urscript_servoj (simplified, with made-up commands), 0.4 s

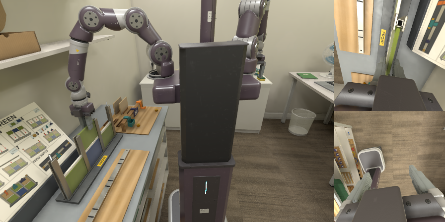R joints 35 18 18 125 0 19 -35, 296 -355 333, 0 0 -100, 0 -100 0, 94. L joints 104 34 39 86 1 21 65, -34 559 223, 0 1 -100, 17 99 1, 20. Torso joints 918. Base. Camera -781 145 683, 88 3 -47, 0 -100 -5
right: servoj([0.6166, 0.3055, 0.3215, 2.1860, 0.0008, 0.3304, -0.6175])
right: rq_move(0)
left: servoj([1.8236, 0.5940, 0.6766, 1.5041, 0.0171, 0.3612, 1.1343])
left: rq_move(200)
set_torso([0.918])
set_base([0.000, 0.000, 0.0000])

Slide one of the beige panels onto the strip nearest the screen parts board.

left: servoj([1.8233, 0.5817, 0.6746, 1.5113, 0.0153, 0.3666, 1.1357])
